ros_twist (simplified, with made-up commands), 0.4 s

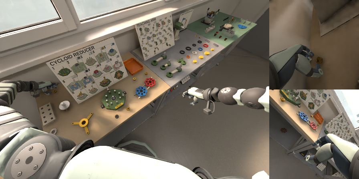R 453 -225 121, 0 0 -100, 71 71 1, 26, tips 13 12 105, 12 66 105, 5 36 62, -9 34 56. L 392 682 15, 0 0 -100, -99 14 0, 20, tips 13 -17 91, 14 -62 91, 5 -37 62, -8 -34 55. Base. Head 12 56. Camera 123 17 638, 54 12 -83, 21 -98 0

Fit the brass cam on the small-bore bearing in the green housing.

right_twist: {linear: {x: 0.000, y: 0.000, z: 0.000}, angular: {x: 0.00, y: 0.00, z: 0.00}}
right_gripper: {position: 0.026}
right_thumb: {thumb_x: 0.000, thumb_y: 0.000, thumb_z: 0.000}
right_index: {index_x: 0.000, index_y: 0.000, index_z: 0.000}
right_middle: {middle_x: 0.000, middle_y: 0.000, middle_z: 0.000}
right_ring: {ring_x: 0.000, ring_y: 0.000, ring_z: 0.000}
left_twist: {linear: {x: 0.002, y: 0.000, z: -0.002}, angular: {x: 0.00, y: 0.00, z: 0.00}}
left_gripper: {position: 0.020}
left_thumb: {thumb_x: 0.000, thumb_y: 0.000, thumb_z: 0.000}
left_index: {index_x: 0.000, index_y: 0.000, index_z: 0.000}
left_middle: {middle_x: 0.000, middle_y: 0.000, middle_z: 0.000}
left_ring: {ring_x: 0.000, ring_y: 0.000, ring_z: 0.000}
cmd_vel: {linear: {x: 0.000, y: 0.000}, angular: {z: 0.000}}
head: {pan: 0.00, tilt: 0.00}
